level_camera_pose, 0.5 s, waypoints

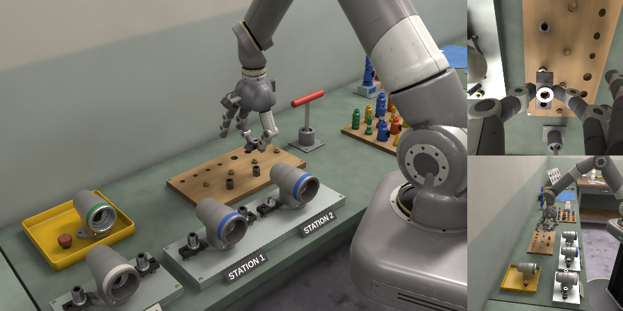R 27 627 1146, 0 100 0, -62 0 78, 19, tips 0 -24 175, 30 97 175, 0 18 177, -30 102 173. Camera 1567, -2 50 86, 100 5 0
R507657537500600500438500578019t500500500i500500500m500500500r500500500

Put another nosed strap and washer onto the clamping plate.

R531657525500600500437500578004t500513496i500498501m500480492r500495502
